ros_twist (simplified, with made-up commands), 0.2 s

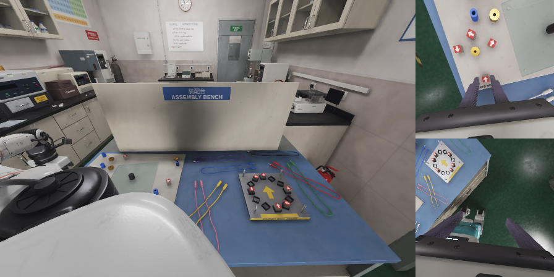R 335 -163 525, 0 0 -100, 0 -100 0, 128. L -132 772 59, 0 0 -100, 74 -67 0, 33. Base. Head 54 32. Camera 123 72 576, 50 68 -53, 81 -59 0

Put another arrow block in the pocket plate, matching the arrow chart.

right_twist: {linear: {x: 0.000, y: 0.000, z: 0.000}, angular: {x: 0.00, y: 0.00, z: 0.00}}
right_gripper: {position: 0.128}
left_twist: {linear: {x: 0.000, y: 0.000, z: 0.000}, angular: {x: 0.00, y: 0.00, z: 0.00}}
left_gripper: {position: 0.033}
cmd_vel: {linear: {x: 0.000, y: 0.000}, angular: {z: 0.00}}
head: {pan: 0.00, tilt: 0.00}
